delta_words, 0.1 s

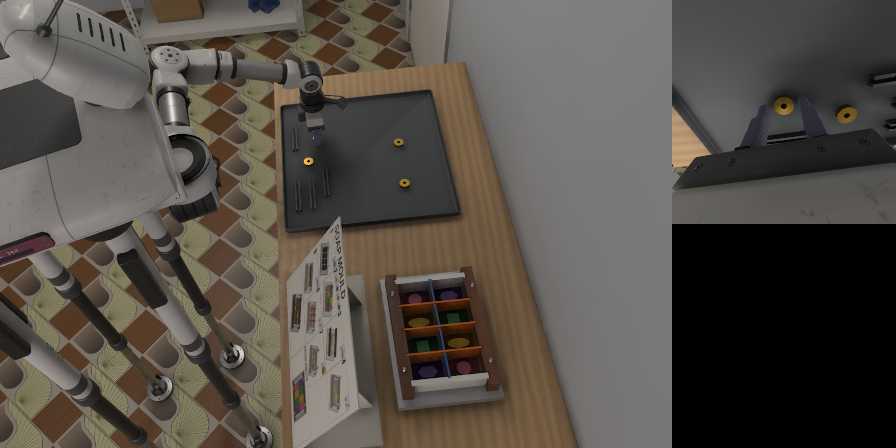R -146 1305 1218, 0 100 1, 12 1 -99, 41. Base. Camera 1336, -6 82 57, 100 7 0

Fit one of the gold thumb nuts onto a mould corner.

R down 8 tipaway 0
